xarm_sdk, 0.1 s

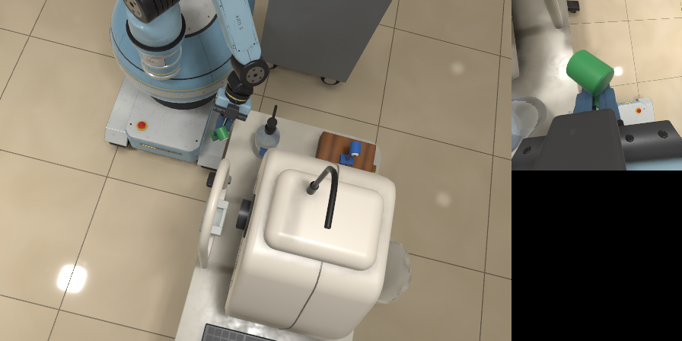R 485 295 118, 54 -18 -82, 2 -97 23, 11. Camera 997 399 1355, -32 2 -95, -23 97 9
arm.set_servo_cartesian([485.3, 295.2, 118.3, 164.2, -31.5, 9.7])
arm.set_gripper_position(98)

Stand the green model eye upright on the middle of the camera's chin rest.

arm.set_servo_cartesian([535.6, 276.5, 132.4, 169.5, -30.3, 11.0])
arm.set_gripper_position(0)
